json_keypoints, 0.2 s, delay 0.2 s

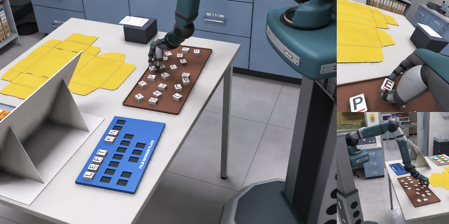R 438 -438 26, 33 8 -94, 24 -97 0, 15, tips 15 26 124, 15 68 126, 6 43 74. Base. Camera 689 1049 937, -16 -78 -61, -97 23 -5
{"arm": {"points": [398.7, -447.2, 139.0, 433.7, -420.8, 25.9, 442.1, -454.7, 25.9], "thumb": [14.8, 25.6, 124.1], "index": [15.0, 68.1, 125.6], "middle": [6.2, 43.0, 73.7]}, "base": [0.0, 0.0, 0.000]}

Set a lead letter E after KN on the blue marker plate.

{"arm": {"points": [399.1, -447.2, 136.9, 435.9, -428.0, 23.8, 440.7, -447.4, 23.9], "thumb": [15.0, 33.4, 122.3], "index": [15.9, 58.0, 123.0], "middle": [6.2, 44.0, 71.7]}}
